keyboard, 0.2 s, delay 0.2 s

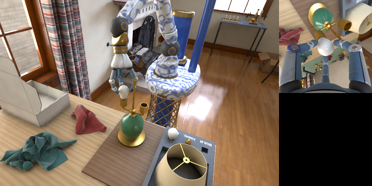R -42 413 608, 11 93 -36, 27 -38 -89, 51, tips 0 -33 146, 29 16 147, -29 17 146. Base. Camera 704, 4 58 82, 100 -7 0

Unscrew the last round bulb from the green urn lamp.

> x10 thumb 0 5 0 index -5 -3 0 middle 4 -3 0
